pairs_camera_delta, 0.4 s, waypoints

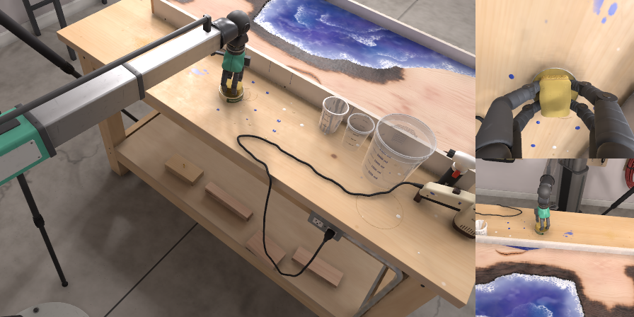R -20 -256 1349, -9 61 79, 26 -75 61, 37, tips 18 -26 147, 18 27 147, -18 27 147, -18 -26 147. Camera 1870, 9 -61 -79

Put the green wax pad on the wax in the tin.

position x=+0 y=+0 z=+0 grip=+71 thumb thumb_x=+0 thumb_y=-36 thumb_z=-1 index index_x=+0 index_y=+34 index_z=+0 middle middle_x=+0 middle_y=+34 middle_z=+0 ring ring_x=+0 ring_y=-35 ring_z=+0
